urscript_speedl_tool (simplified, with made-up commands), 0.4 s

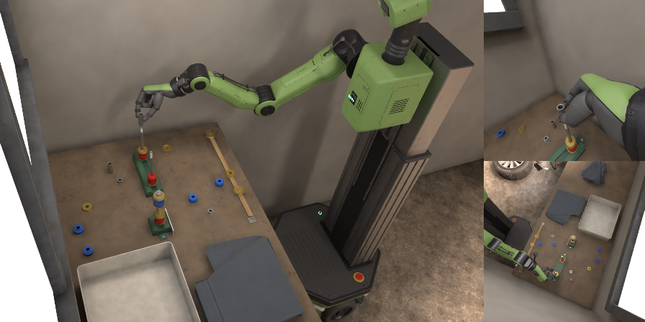R -202 1084 1177, -39 73 -57, -85 -5 52, 3, tips 15 34 124, 16 60 125, 6 45 62, -10 43 56. Base. Camera 2109, 8 73 68, 99 -11 0

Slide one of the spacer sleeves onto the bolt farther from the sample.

speedl(in_tool([-0.041, -0.001, 0.041, 0.00, 0.00, 0.00]), a=5)
rq_move(255)
set_thumb([0.000, 0.000, 0.000])
set_index([0.000, 0.000, 0.000])
set_middle([0.000, 0.000, 0.000])
set_ring([0.000, 0.000, 0.000])
set_base([0.000, 0.000, 0.000])
